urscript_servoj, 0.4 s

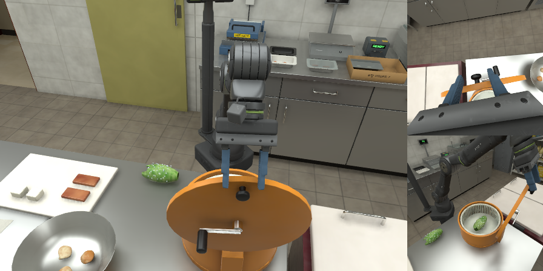R joints 35 41 15 0 93 0, 606 -411 521, 43 -31 -85, -58 -81 0, 56. Camera 924 -699 951, -68 42 -60, 53 85 0
servoj([0.6097, 0.7084, 0.2595, -0.0070, 1.6149, 0.0080])
rq_move(125)

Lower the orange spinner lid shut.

servoj([0.6099, 0.6928, 0.3146, -0.0099, 1.6423, 0.0058])
